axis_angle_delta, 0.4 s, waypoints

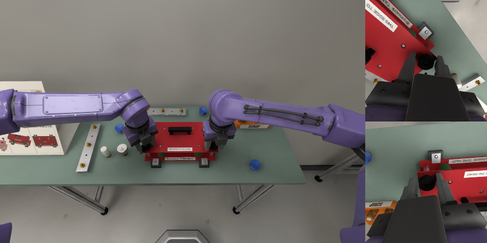R 434 -113 108, 0 0 -100, -12 99 0, 41. L 431 132 108, 0 0 -100, -57 82 0, 41. Base. Head 0 52. Camera 126 0 637, 62 0 -78, 0 -100 0

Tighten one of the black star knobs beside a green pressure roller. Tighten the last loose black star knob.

right position: 0.0 0.0 0.0; rotation: 0.00 0.00 1.00 49.2
left position: -0.1 0.0 0.0; rotation: 0.01 0.00 1.00 49.3
head: -0.1 -0.1
